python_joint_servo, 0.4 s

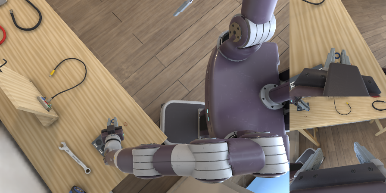R joints 70 31 8 125 64 48 7, 300 -411 306, 59 35 -73, 65 -74 17, 94. L joints 7 77 29 52 -104 -49 31, 535 85 55, 19 -71 -68, -97 -25 0, 20. Torso joints 909. Camera 380 175 995, 0 -24 -97, -100 -6 1
right.servo_j([1.225, 0.536, 0.139, 2.186, 1.124, 0.839, 0.119])
right.gripper.move(0.094)
left.servo_j([0.130, 1.340, 0.499, 0.903, -1.807, -0.852, 0.535])
left.gripper.move(0.020)
torso.move(0.909)

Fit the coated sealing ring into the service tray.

left.servo_j([0.315, 1.449, 0.379, 0.818, -1.936, -0.908, 0.646])
left.gripper.move(0.017)
